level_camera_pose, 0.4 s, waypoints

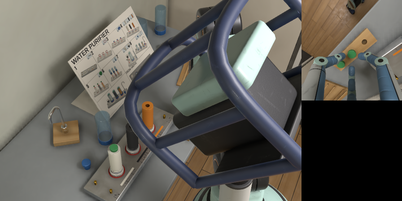R 167 1125 924, -1 100 0, -97 0 26, 37, tips 0 -27 147, 23 13 147, -23 13 146. Base. Camera 1189, 0 75 66, 100 0 0
R542781481499600500403500526037t500500500i500500500m500500500 B500500500

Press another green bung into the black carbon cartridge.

R542782481499600500403499526037m501500500
